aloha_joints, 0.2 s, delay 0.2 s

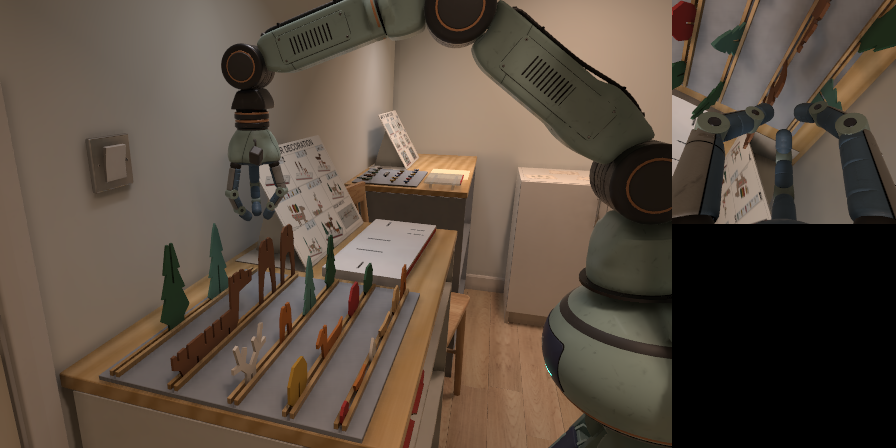R joints -6 37 66 -1 71 6, 598 57 192, -1 0 -100, 100 -1 -1, 24, tips 0 -20 146, 17 10 147, -17 10 147. Torso joints 285. Base. Camera 205 824 422, 29 -91 -29, -95 -30 0
[-0.097, 0.643, 1.146, -0.016, 1.238, 0.111, 0.17, 0.000, -0.020, 0.146, 0.017, 0.010, 0.147, -0.017, 0.010, 0.147, 0.285, 0.000, 0.000, 0.000]

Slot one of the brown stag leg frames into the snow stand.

[-0.102, 0.676, 1.122, -0.009, 1.220, 0.126, 0.17, 0.000, -0.020, 0.146, 0.017, 0.010, 0.147, -0.017, 0.010, 0.147, 0.285, 0.000, 0.000, 0.000]
